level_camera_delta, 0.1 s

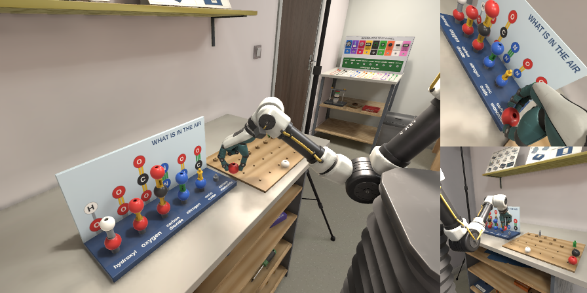R 38 418 658, 0 100 0, -97 0 24, 29, tips 15 25 124, 25 69 125, 6 69 125, -10 41 58, -22 40 52. Base. Camera 520, -1 46 89, 100 2 0

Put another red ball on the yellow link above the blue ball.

R446476487500491500486t502529490i497483495m500485494r500501499l500501499 B500500500
